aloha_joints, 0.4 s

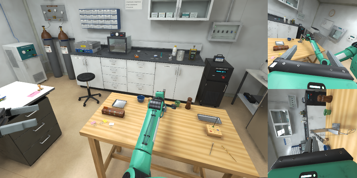R joints 40 -14 47 92 -44 -35 85, 699 -588 210, 59 -76 -26, -28 11 -95, 4. L joints 47 37 -29 108 -65 59 -29, 572 81 424, 5 -99 -11, -98 -8 20, 110. Torso joints 748. Camera 135 -43 704, 76 -42 -50, -49 -87 0
[0.824, 0.641, -0.502, 1.881, -1.137, 1.035, -0.511, 1.00, 0.702, -0.243, 0.821, 1.611, -0.763, -0.607, 1.488, 0.03, 0.748]

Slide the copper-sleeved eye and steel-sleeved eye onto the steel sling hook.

[0.824, 0.641, -0.502, 1.880, -1.137, 1.035, -0.511, 1.00, 0.681, -0.242, 0.806, 1.628, -0.767, -0.610, 1.612, 0.00, 0.748]
